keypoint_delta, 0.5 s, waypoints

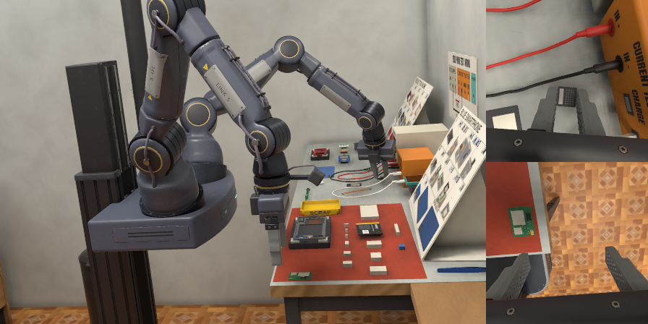R 30 415 1052, 1 100 0, -16 0 -99, 87. L 397 476 1774, 18 91 36, 89 0 -45, 22. Base. Camera 1286, -2 22 98, 100 10 0

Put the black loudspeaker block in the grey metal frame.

R500500500 L499471497495501502504501498 B500500500
